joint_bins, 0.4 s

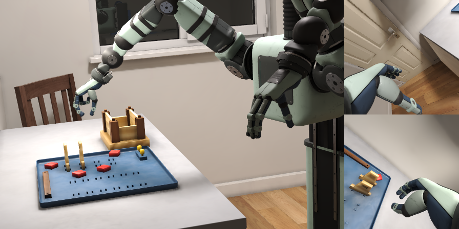R joints 137 10 -53 99 -30 -2 11, 485 -531 164, 2 0 -100, 82 -57 1, 20, tips 12 24 104, 20 56 105, 5 56 105, -8 34 55. L joints 156 -13 -59 121 -56 -12 -14, 437 352 266, 0 0 -100, -100 0 0, 81, tips 13 10 103, 18 -89 104, 3 -89 105, -11 -90 102. Torso joints 683. Base. Camera 1144 1218 554, -48 -85 -22, -86 50 -7

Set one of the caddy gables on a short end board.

109 128 149 109 112 132 101 62 128 128 128 128 128 128 128 128 128 128 128 128 128 128 128 128 128 128 128 255 128 128 128 128 128 128 128 128 128 128 128 128 128 128 128 128
